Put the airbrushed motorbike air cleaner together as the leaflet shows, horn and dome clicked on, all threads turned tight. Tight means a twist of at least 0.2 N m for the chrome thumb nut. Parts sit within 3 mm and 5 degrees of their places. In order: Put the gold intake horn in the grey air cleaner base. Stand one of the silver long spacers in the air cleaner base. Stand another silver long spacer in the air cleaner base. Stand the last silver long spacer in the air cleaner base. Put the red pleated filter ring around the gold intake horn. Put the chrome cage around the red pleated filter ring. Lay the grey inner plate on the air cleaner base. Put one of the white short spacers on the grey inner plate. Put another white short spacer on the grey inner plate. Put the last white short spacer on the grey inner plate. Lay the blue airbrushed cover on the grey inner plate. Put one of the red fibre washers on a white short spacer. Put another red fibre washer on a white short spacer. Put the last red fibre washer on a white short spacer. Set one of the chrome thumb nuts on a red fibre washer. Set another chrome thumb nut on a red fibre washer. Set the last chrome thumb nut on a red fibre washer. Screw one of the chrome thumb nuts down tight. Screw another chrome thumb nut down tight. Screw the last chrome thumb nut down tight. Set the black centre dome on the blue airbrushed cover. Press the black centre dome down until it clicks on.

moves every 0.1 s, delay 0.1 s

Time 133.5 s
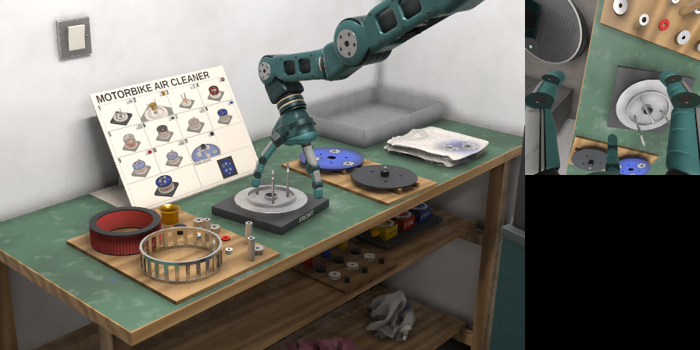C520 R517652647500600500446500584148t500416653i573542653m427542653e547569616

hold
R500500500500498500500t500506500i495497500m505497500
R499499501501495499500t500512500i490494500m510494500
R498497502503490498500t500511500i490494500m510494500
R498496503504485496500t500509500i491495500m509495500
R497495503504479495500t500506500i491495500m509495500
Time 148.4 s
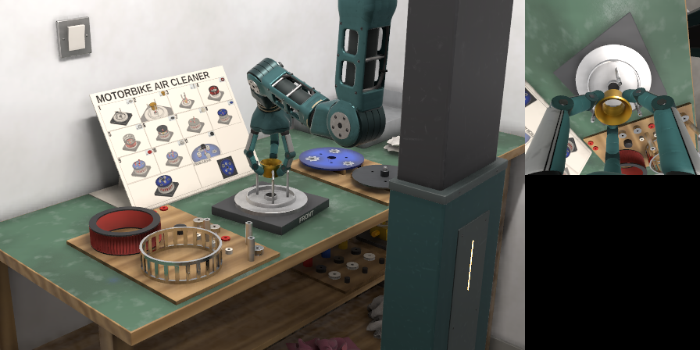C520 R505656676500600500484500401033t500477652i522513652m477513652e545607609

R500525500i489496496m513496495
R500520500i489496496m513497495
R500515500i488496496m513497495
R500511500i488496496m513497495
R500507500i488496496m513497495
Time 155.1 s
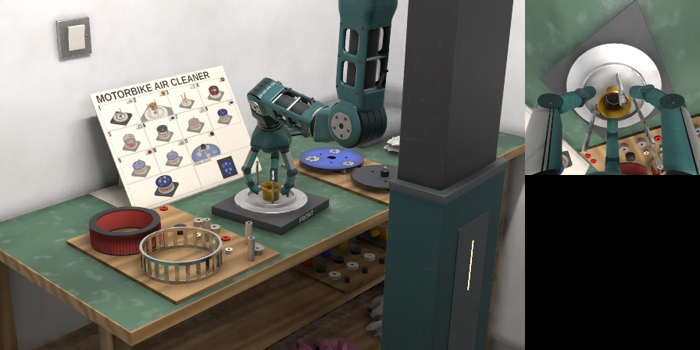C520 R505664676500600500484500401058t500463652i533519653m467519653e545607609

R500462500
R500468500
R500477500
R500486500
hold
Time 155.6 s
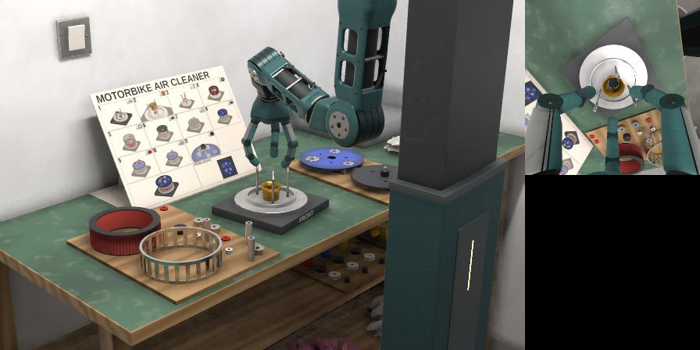C520 R505648676500600500484500401058t500463652i533519653m467519653e544607610

hold
hold
R497499495t500505500i495497500m505497500
R494497489t500511500i490494500m510494500
R490495478500501500500t500512500i489494500m511494500
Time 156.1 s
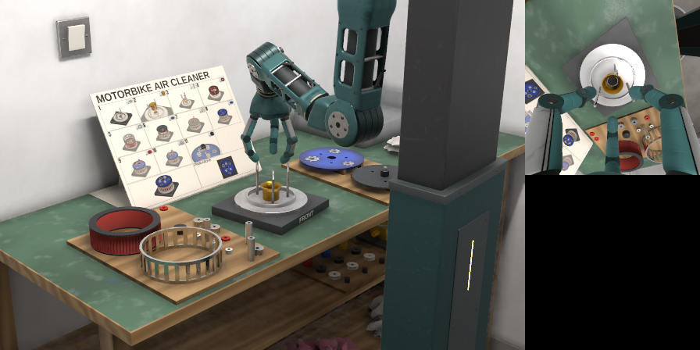C520 R504646675500600500484500401054t500465652i531518653m469518653e544607610

R487494468t500502500i498499499m502499499
R484496459t500502500i496498499m504498499
R483500453t500502500i498499500
R484508451t500505500i497498500m504498500
R487516452t500502500i499500500m501500500
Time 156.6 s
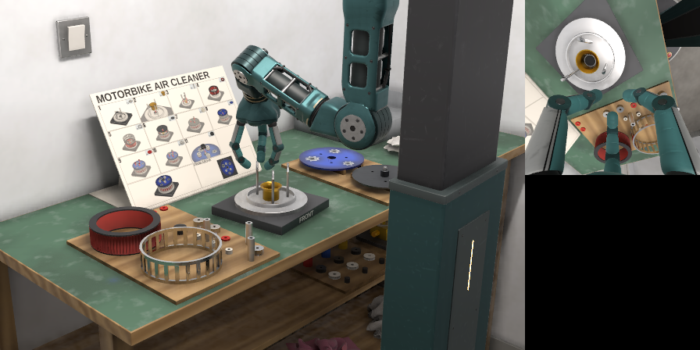C520 R496645656500600501483501402035t500474652i522513652m478513652e548607607

R491523453t500502499i498499499m502499499
R493526454t500501500i499499500m501499500
R496526459t500502499i498499499m502499499
R498523465
R500518475i499499500
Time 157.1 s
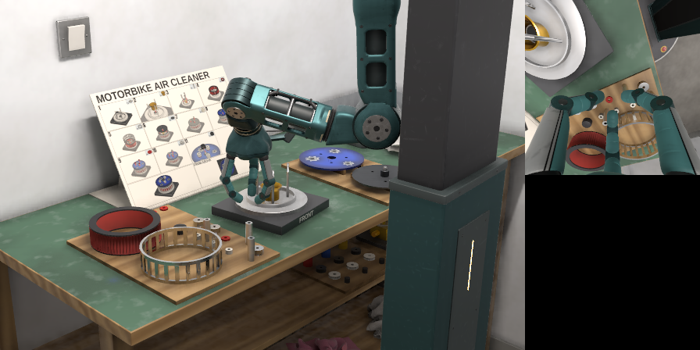C520 R493656633500600501483501402029t500477652i520512652m480511651e554606607

R500511484
R501506492499501500500
R500502497
hold
hold
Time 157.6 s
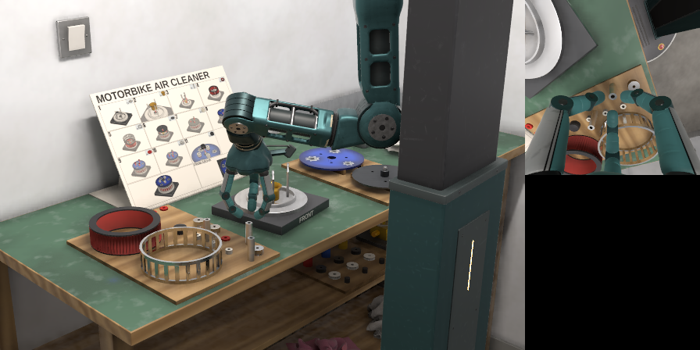C520 R493660627500600500482500402028t500478651i520511652m481511651e555606608

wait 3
R500504500t500503499i496498498m504498499
R500509499t500507498i492495496m508495497
R500515499i492495496m508495497
R500517500t500496502i503502502m496502502
R500514500
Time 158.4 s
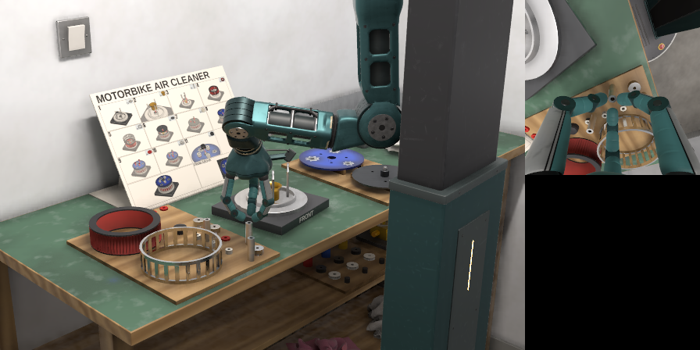C520 R493664627500600500482500402015t500483650i513508649m487508649e555606608

R500508500
R500503500t500498501
hold
hold
Rt500505500i497498501m503498501
hold
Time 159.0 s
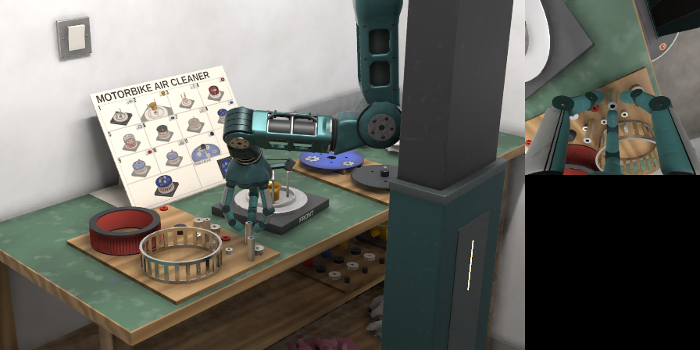C520 R493668627500600500482500402029t500477653i519511652m480511652e555606608

Rt500505500i496498500m504498500
Rt500505500i495497500m505497500
Rt500505500i495497500m505497500
Rt500505500i495497500m505497500
Rt500505500i495497500m505497500
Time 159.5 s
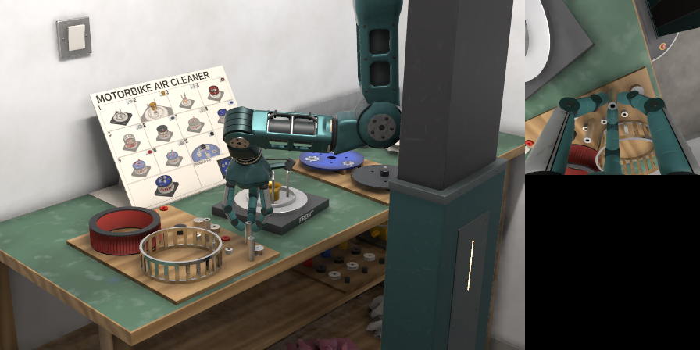C520 R493668627500600500482500402015t500485653i514508653m486508653e555606608

Rt500501499i498499499m502499499
Rt500504497i494496496m506496496
Rt500507495i490494493m511494493
Rt500509496i488493493m512493493
Ri489494494
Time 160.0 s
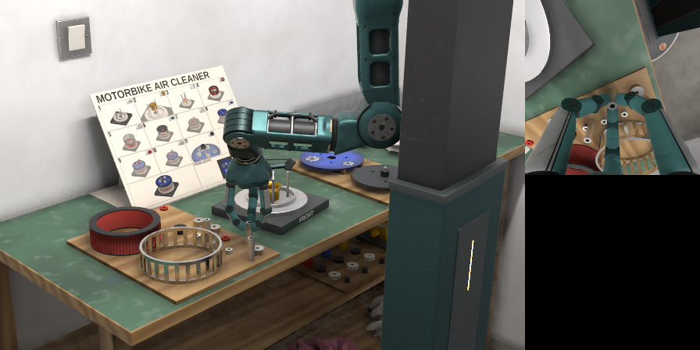C520 R493668627500600500482500402010t500487652i511506652m488507652e555606608

R500499500
R500496500
R499491505
R498485511
R497478521
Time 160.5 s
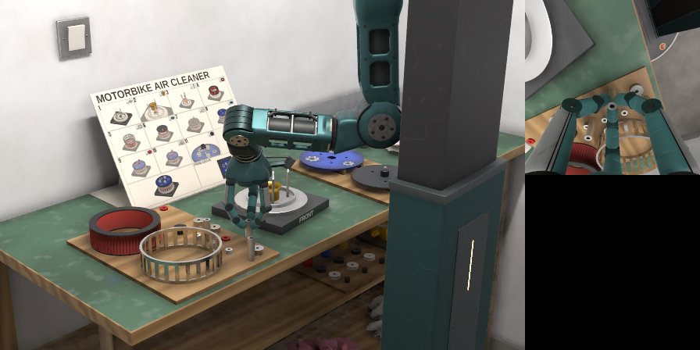C520 R492666627500600500482500402009t500487652i511506652m488507652e555606608

R496472531
R496469540
R498470546
R500471550
R502473551
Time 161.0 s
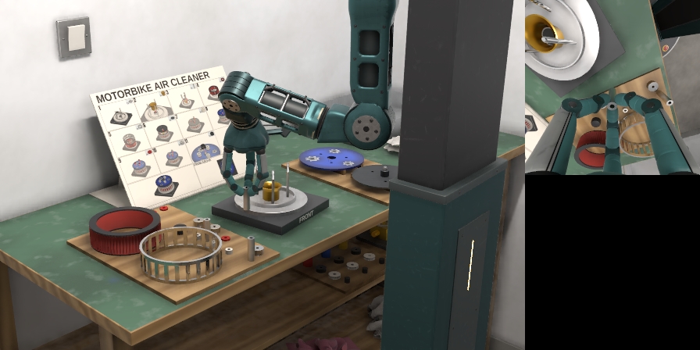C520 R491652644500600500482500402009t500487652i511506652m488507652e550607607

R504474552
R507476552
R507479549
R507483543
R506487534
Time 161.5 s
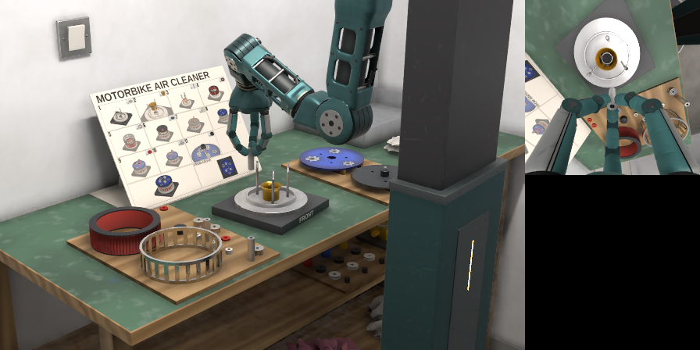C520 R493640670500600500482500402009t500487652i511506652m488507652e538606614

R504491524
R502495513
R500498505
hold
hold
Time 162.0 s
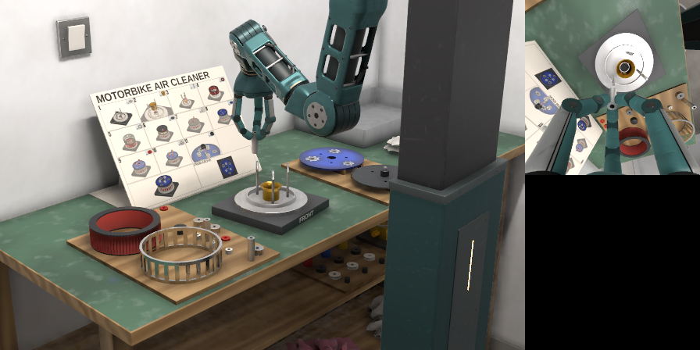C520 R495636681500600500482500402009t500487652i511506652m488507652e534605621

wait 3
Rt500509496i491494495m510493494
hold
Ri491494495m510493494
Ri490493495m510493494
R501501500i490493495m510493494
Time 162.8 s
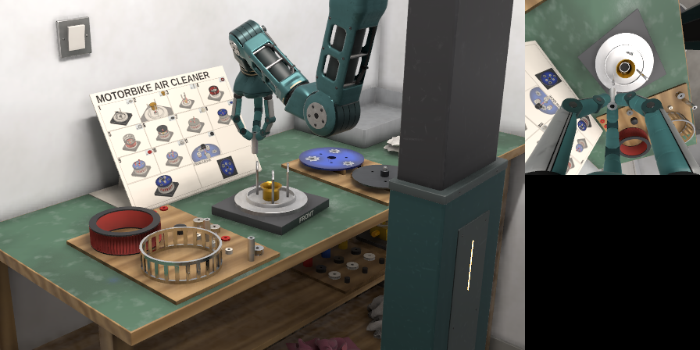C520 R495636681500600500482500402009t500487652i511506652m488507652e534605621

R502503500i490493495m510492494
R503506500i490493494m510492494
R503508500i490493494m510492494
R502510500i490493494m510492494
R501510500i490493494m510492494
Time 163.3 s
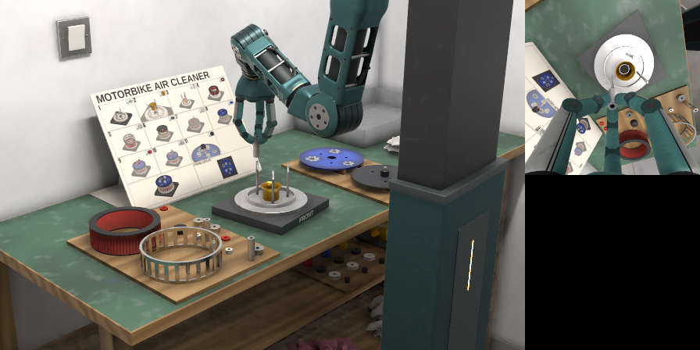C520 R496638681500600500482500402009t500487652i511506653m488507652e535605620

R501509500i490493494m510492494
R500507500i490493494m510492494
R500505500i491493494m510492494
Ri491493494m510492494
Ri491493494m510492494
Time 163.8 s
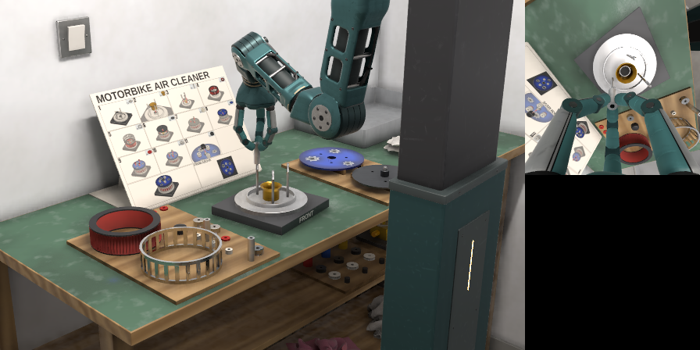C520 R497642681500600500482500402009t500487652i511506652m488507652e536606618

Ri491493494m510492494
Ri491493494m510492494
R500503500i491493494m510492494
R500508500i491493494m510492494
R500515499i491493495m510492494
